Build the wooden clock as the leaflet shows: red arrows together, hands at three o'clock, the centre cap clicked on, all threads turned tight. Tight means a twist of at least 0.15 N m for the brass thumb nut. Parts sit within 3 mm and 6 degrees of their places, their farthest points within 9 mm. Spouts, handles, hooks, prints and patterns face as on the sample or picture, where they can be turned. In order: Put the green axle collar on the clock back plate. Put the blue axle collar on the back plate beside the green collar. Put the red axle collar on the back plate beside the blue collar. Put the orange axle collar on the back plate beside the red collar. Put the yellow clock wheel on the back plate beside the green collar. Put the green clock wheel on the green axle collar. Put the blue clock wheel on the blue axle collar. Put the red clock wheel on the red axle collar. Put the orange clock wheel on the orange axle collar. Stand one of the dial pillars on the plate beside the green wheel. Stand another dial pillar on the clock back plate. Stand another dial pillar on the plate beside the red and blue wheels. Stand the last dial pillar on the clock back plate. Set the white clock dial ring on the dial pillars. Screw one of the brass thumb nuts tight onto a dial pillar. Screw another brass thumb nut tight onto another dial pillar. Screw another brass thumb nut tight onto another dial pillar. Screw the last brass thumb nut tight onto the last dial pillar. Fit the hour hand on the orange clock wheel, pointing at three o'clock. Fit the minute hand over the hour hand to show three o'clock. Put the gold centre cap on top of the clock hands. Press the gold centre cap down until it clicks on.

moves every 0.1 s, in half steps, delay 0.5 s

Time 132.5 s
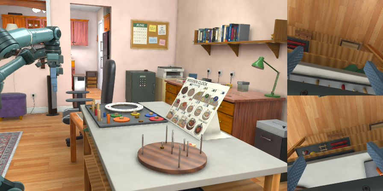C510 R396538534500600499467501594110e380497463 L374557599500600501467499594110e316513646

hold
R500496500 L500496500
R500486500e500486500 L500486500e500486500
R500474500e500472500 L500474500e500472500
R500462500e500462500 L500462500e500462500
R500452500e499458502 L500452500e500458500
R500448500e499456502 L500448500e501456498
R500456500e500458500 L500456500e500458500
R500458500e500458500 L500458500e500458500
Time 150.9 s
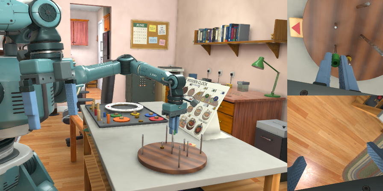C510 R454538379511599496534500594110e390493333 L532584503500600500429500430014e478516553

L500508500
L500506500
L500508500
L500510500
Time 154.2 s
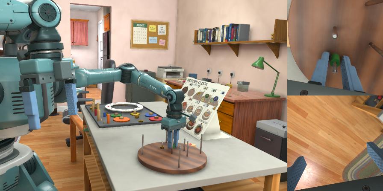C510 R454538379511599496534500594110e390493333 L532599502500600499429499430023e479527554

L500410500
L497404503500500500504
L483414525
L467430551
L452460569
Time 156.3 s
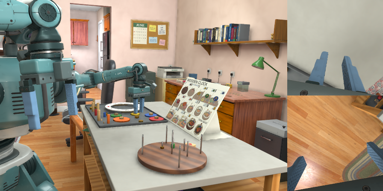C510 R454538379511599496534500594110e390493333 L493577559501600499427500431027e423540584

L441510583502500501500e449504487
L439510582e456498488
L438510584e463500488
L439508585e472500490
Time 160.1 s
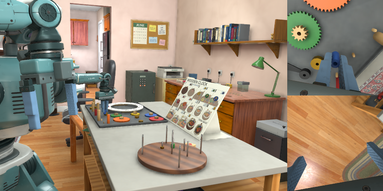C510 R454538379511599495534500594110e390493333 L441594633501600500425501433014e389538579

L576492422500490500500e532500511
L576494422500490500500e537498512
L577494423498490499500e537478512
L576498422498490499500
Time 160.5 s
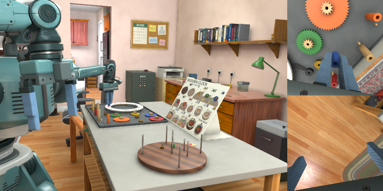C510 R453539379511599496534501594110e390493333 L450580624501600500429501430014e389535579

L576498422498490499500
L576498422500490500500
L574500424500490500500
L576502422500490500500e573504505
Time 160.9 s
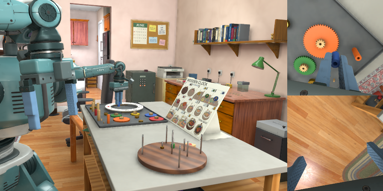C510 R454538379511599496534500594110e390492333 L467577606500600501434501425014e396534582

L574500421500490497500e574506501
L574500421500490497500e578502496
L571500421500490500500e582500491
L572502420500490500500
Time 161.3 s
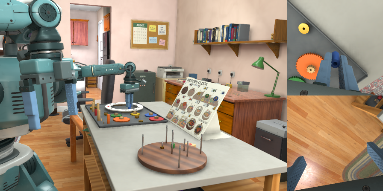C510 R454538379511599495534500594110e390492333 L483577589500600500440500420014e408530584

L571502418500490500500
L569500417498490499500
L566500417498490499500
L563500415500490500500
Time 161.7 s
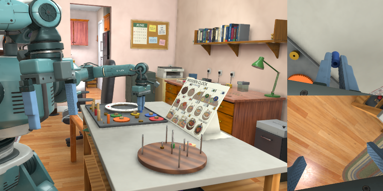C510 R454538379511599495534500594110e391492333 L499577571501600500446501416014e425530584

L563500412500490500500
L563500409501490498500
Re500502500 L556502409501490498500e571496447
L551502405498490499500e566492443
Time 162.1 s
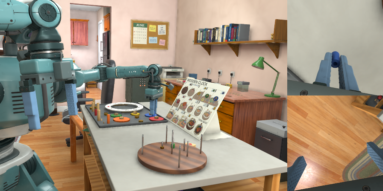C510 R454538379511599495534500594110e390492333 L515577553500600500453500412014e444530579

L544500404498490499500
L536502401500490500500
L533504398500492500500
L530510406498492499500
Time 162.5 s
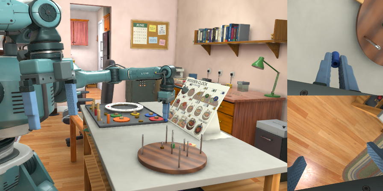C510 R454538379511599495534500594110e390492333 L528577533500600500460500408014e463531569

L521516432500494497500
L513520459501496498500
L506514479500498500500
hold
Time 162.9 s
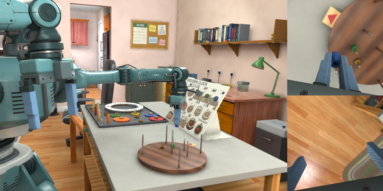C510 R454538379511599495534501594110e391493333 L538577512500600500468500405014e477530556

hold
hold
hold
hold
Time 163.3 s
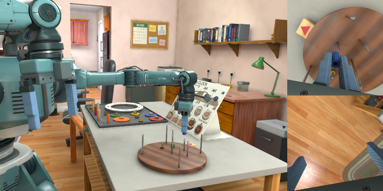C510 R454538379511599495534500594110e391493333 L543580496501600500472501404014e485531544

L499504502
L499508502
L500512500
L500512500
L500512500
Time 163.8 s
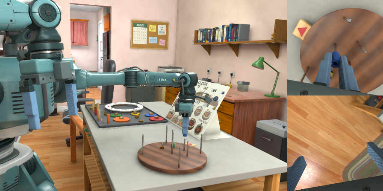C510 R454538379511599496534500594110e391493333 L543581495501600500472500404014e485531544

L500512500
L500512500
hold
L500502500
